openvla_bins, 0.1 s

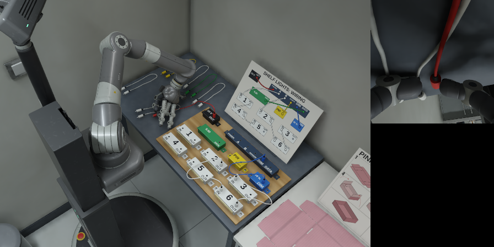R -147 -53 1817, -55 76 35, 37 60 -71, 19, tips 0 -24 158, 30 115 165, 0 19 160, -30 124 157. Base. Camera 2187, 0 -64 -76

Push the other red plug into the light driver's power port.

128 128 128 128 128 128 19 128 129 128 128 128 128 128 127 128 128 128 128 128 128 128
